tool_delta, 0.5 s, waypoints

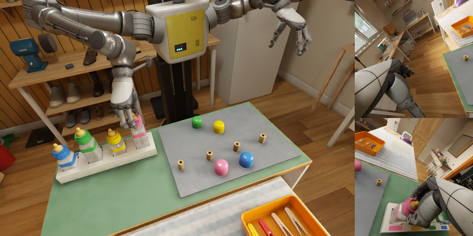R -191 409 465, 1 100 1, -10 1 -99, 38, tips 14 23 134, 26 78 135, 6 77 134, -11 46 60. L 413 317 739, 0 100 0, -67 0 74, 104, tips 9 10 133, 25 -112 135, 7 -113 135, -11 -113 131. Base. Camera 1413, -6 66 74, 100 9 0

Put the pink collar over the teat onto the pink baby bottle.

R500501502499499621485t501525494i498487497m500490497r500500500 L500499500500500500500 B500500500
